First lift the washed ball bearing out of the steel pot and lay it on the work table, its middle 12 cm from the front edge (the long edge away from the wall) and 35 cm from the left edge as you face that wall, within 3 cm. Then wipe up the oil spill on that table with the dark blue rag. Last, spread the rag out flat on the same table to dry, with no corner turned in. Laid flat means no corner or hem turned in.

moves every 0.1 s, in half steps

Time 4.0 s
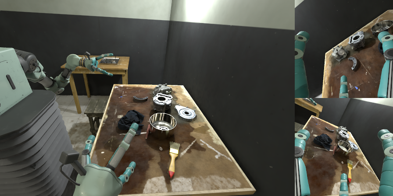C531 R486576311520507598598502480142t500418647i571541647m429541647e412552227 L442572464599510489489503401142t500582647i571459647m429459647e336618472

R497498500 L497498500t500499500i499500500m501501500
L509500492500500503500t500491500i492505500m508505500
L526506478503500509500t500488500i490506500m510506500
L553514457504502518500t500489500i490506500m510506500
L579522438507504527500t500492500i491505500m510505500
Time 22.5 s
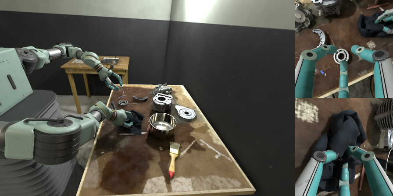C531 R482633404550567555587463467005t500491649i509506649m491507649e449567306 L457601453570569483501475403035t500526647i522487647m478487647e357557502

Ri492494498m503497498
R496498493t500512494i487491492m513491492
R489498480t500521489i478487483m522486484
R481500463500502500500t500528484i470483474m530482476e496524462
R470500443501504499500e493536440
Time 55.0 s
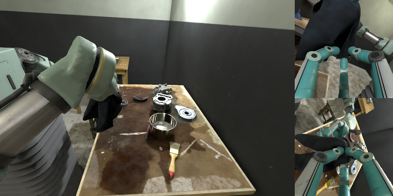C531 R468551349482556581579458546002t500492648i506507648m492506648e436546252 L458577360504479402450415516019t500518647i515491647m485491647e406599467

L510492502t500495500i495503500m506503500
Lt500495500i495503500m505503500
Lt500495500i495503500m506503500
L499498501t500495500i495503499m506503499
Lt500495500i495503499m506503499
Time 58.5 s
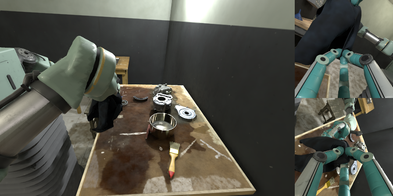C531 R468551349482556581579458546002t500492648i506506648m492506648e436546252 L459576361504479402449415516000t500504647i507494650m494497649e407598467

hold
hold
hold
hold
hold
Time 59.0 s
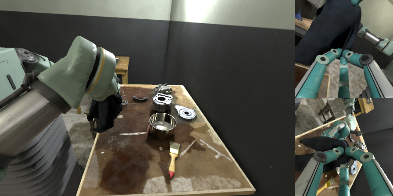C531 R468551349482556581579458546002t500492648i506506648m492506648e436546252 L459576361504479402449415516000t500504647i507494650m494497649e407598467

hold
hold
hold
hold
hold
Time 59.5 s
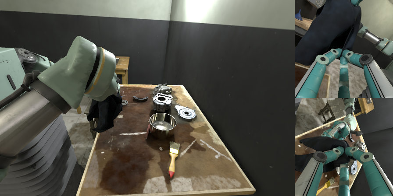C531 R468551349482556581579458546002t500492648i506506648m492506648e436546252 L459576361504479402450415516000t500504647i507494650m494497649e407598467

hold
hold
hold
hold
hold
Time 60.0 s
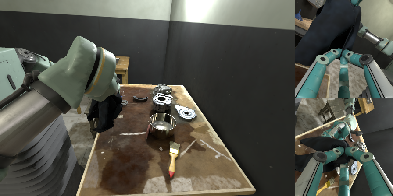C531 R468551349482556581579458546002t500492648i506506648m492506648e436546252 L459576361504479402449415516000t500504646i507494650m494497649e407598467

hold
hold
hold
hold
hold
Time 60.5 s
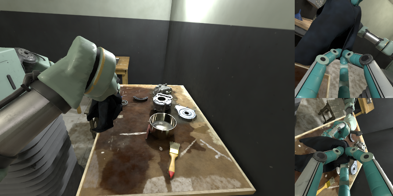C531 R468551349482556581579458546002t500492648i506506648m492506648e436546252 L459576361504479402450415516000t500503646i507494650m494497649e407598467

hold
hold
hold
hold
hold
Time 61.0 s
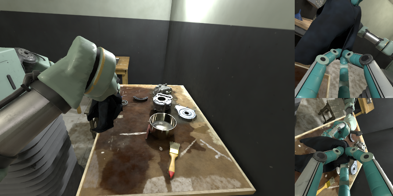C531 R468551349482556581579458546002t500492648i506506648m492506648e436546252 L459576361504479402450415516000t500503646i507494650m494497649e407598467

hold
hold
hold
hold
hold
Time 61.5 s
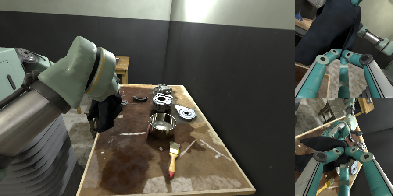C531 R468551349482556581579458546002t500492648i506506648m492506648e436546252 L459576361504479402449415516000t500503646i506494650m494497649e407598467

hold
hold
hold
hold
R500498503500502500500 L501488507507500499500
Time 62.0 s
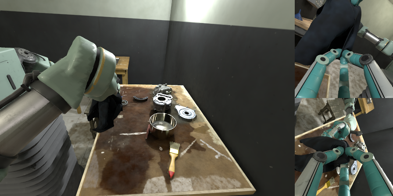C531 R468551349482556581579458546002t500492648i506506648m492506648e436546252 L459576361504479402450415516000t500503646i506494650m494497649e407598467

R501500507500504497500 L503478517516498502500
R505504514501504496500e504500507 L508464531528496500500
R507506519503506494500 L509454541537496503500
R508508520503506494500 L513446548541496502500
R507506521503508494500 L515444550544496502500e509356547
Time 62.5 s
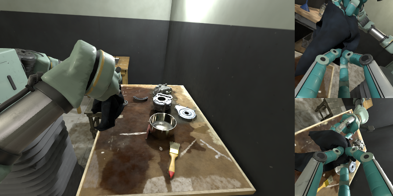C531 R470553352487555582579456542002t500492648i506507648m492506648e436546253 L462569368506501400451413496000t500503646i507494650m494497649e409581475

R507508521503508494500 L515444550545494504500t500473480e506356535
R507508521506508494500 L515442547545494504500
R507508521506508494500 L515442541545494504500
R507506521504508493500 L516442537545494504500
R507506524503510494500 L516442531545494504500
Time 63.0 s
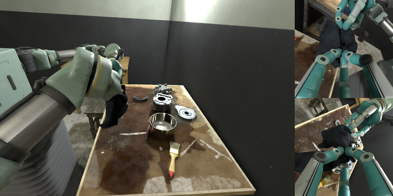C531 R472555357494553585579451536002t500492648i506507648m492506648e437548254 L466559378510534406453418466000t500503646i506494650m494497649e410553481

R505508526503512494500 L515440527545494506500
R502508525503512494500 L515440521545494506500
R502506525503512492500 L515438519545494506500
R502506525503512492500 L517438514544494505500
R502506525503510492500 L514440512544494505500
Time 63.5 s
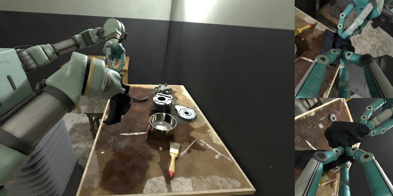C531 R474557363504551586580446528002t500492648i506507648m492506648e437549255 L470547383511562423459432439000t500503646i507494650m494497649e412530475

R500504523503508494500 L511450509537494503500
R500502517501506496500 L507460507528494503500
L504476504516496502500
R499498504501502499500 L500488503
L499496501503500500500
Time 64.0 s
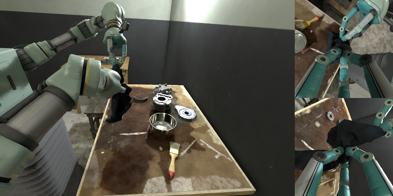C531 R474558366508550586579444525002t500492648i506507648m492506648e438549256 L472541384512574434462442428000t500503646i507494650m494497649e413518468

hold
hold
hold
hold
hold
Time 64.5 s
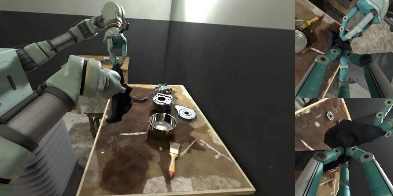C531 R475558366509550586579444524002t500492648i506507648m492506648e438550256 L472541384512574434462442428000t500503646i507494650m494497649e413518468

hold
hold
hold
hold
hold
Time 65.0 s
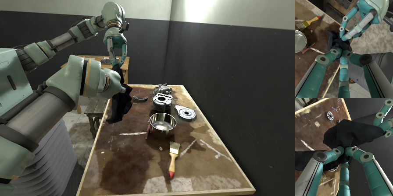C531 R475558366509550586579444524002t500492648i506507648m492506648e438550256 L472541384512574434462442428000t500503646i507494650m494497649e413518468

hold
hold
hold
hold
hold
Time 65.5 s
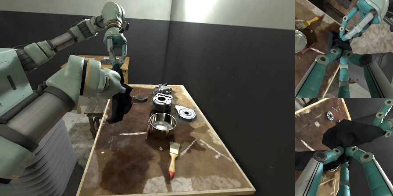C531 R475558366509550586579444524002t500492648i506507648m492506648e438550256 L472541384512574434462442428000t500503646i507494650m494497649e413518468

hold
hold
hold
hold
hold
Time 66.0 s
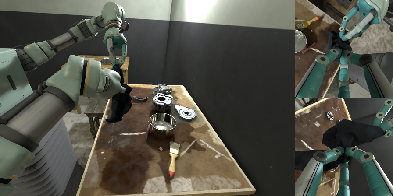C531 R475558366509550586579444524002t500492648i506507648m492506648e438550256 L472541384512574434462442428000t500503646i507494650m494497649e413518468

hold
hold
hold
hold
hold
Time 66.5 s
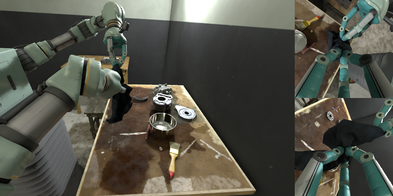C531 R475558366509550586579444524002t500492648i506507648m492506648e438550256 L472541384512574434462442428000t500503646i507494650m494497649e413518468

hold
hold
hold
hold
Rt500519488i477484481m523485482
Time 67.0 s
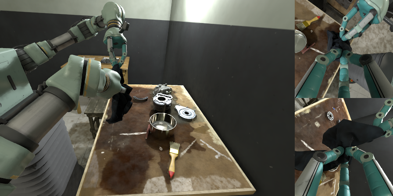C531 R475558366509550586579444524002t500492648i506507648m492506648e438550256 L472541384512574434462442428000t500503646i507494650m494497649e413518468

Rt500501495i495494492m506495493
Rt500484498i513505498m488505498
Rt500481499i518508499m484509499
Rt500480501i521511501m481511501
Rt500491500i512506501m489506501
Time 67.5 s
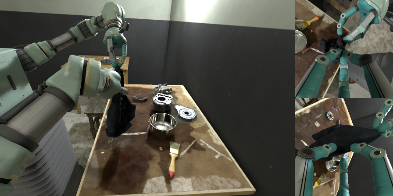C531 R475558366509550586579444524038t500472647i523513646m477514646e438550256 L472541384512574434462442428000t500503646i507494650m494497649e413518468

Rt500498500i504502500m496502500
hold
Rm501500500
hold
hold
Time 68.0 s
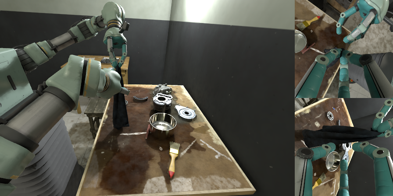C531 R475558366509550586579444524041t500472646i525514646m475514646e438550256 L472541384512574434462442428000t500503646i507494650m494497649e413518468

hold
hold
hold
R492494486500502497500 L497486500503500500500
R485490464502502493500 L499470501507498502500
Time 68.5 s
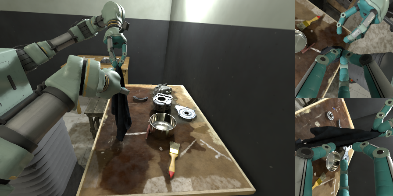C531 R474558365509550586579444524041t500472646i525514646m475514646e438550256 L472541385512575435462443427000t500503646i507494650m494497649e413517468

R477490444502504487500 L499454501511498503500
R471494433505504485500 L499446501514498503500
R463508430506504483500 L499442501516498502500
R456526429506504480500 L499440504516498502500
R445546426507506479500 L499438504516498502500
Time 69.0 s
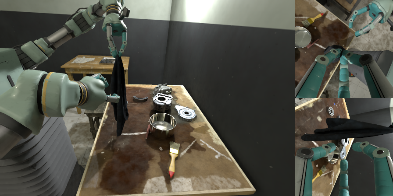C531 R468559351518545587572434519041t500472646i525514646m475514646e428553242 L472529386511581443464450421000t500503646i507494650m494497649e413508461

R435564424509508475500 L500436506514498503500m539522462
R428578422510510473500 L501434504517498503500
R425584422512510472500 L500434503517498503500
R432576432510508476500 L499440501514498503500
R444560445509506480500 L499452504510498502500
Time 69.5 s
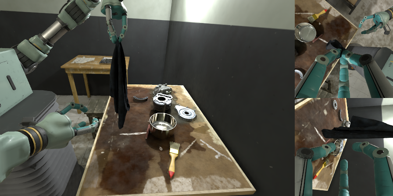C531 R454575334532533589559420509040t500472646i525514646m475514646e403564223 L472516386510587452467458416000t500503646i507494650m494497649e413497449

R464536468 L499468504507498502500
R482518487
R493504498
hold
hold
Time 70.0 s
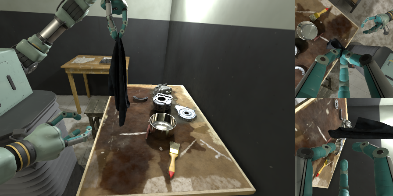C531 R451579331534531589557418507040t500472646i525514646m475514646e395564219 L473514387510589455468460414000t500503646i506494650m494497649e412494445

hold
hold
R497496503 L494498503
R497496506
hold
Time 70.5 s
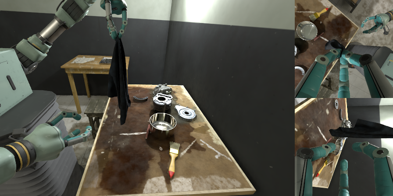C531 R451579331534531589557418507040t500472646i525514646m475514646e395564219 L473514387510589455467460414000t500503646i506494650m494497649e412494445

R496496504 L496498504
hold
hold
hold
hold
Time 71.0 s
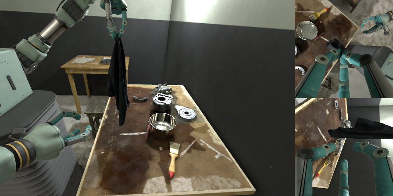C531 R450579332534531589557418507040t500472646i525514646m475514646e395564219 L472514387510589455467460414000t500503646i506494650m494497649e412494445

hold
hold
R503502509504500504500t500505500i496498500m503498500 L494498500499506499500
R507508516507498513500 L490500498499512499500
R515516527512496524500m503498500 L486502497500520500500
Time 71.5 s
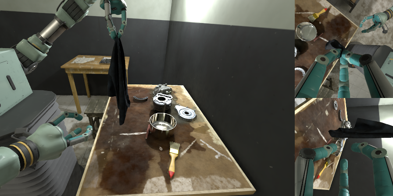C531 R451580333532530590560420505034t500476646i522513646m478513646e396565219 L472514387508588454464460416000t500503646i506494650m494497649e412494445

R522522534518496533500 L485504495500526500500
R526526539521494539500t500508497i490494496m510494496 L483502494500530500500
R526528539522494540500t500502499i497498499m503498499 L482502493500530500500e509498486
R526526539522494540500t500508497i490494496m510494496 L479502493500532500500
R525528540522496540500t500496502i504502502m496502502 L479504493500532500500
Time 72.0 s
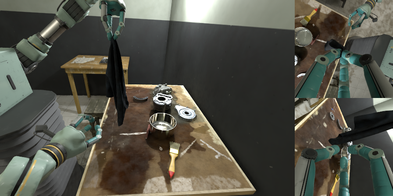C531 R457585341520523595580440498018t500482644i514508644m485508644e405574226 L468515385498588453446460426000t500503646i506493650m494497649e414494443

R525528540522496540500 L479504493500532500500
R525530540522494540500 L480504494500532500500
R526528539522494540500 L482504493500532500500
R526528539521494539500 L480504491499532501500
R526528539521496539500 L480504491499530501500
